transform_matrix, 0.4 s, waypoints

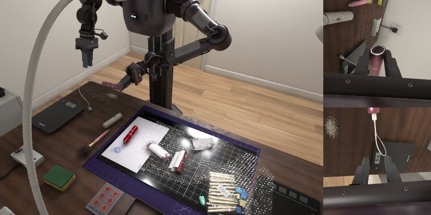R 541 -29 249, 27 1 -96, 94 23 26, 28. L 519 137 167, 91 -24 -33, 37 14 92, 25. Camera 1142 709 716, -68 -38 -63, -50 87 1
right matrix: -0.225 0.937 0.268 0.541 0.973 0.231 0.007 -0.029 -0.055 0.262 -0.963 0.249; gripper: 0.028
left matrix: 0.176 0.367 0.913 0.519 0.960 0.141 -0.242 0.137 -0.218 0.919 -0.328 0.167; gripper: 0.025

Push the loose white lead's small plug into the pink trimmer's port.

right matrix: -0.224 0.937 0.267 0.541 0.973 0.231 0.003 -0.033 -0.058 0.260 -0.964 0.251
left matrix: 0.176 0.367 0.913 0.519 0.960 0.143 -0.242 0.138 -0.219 0.919 -0.327 0.166; gripper: 0.000
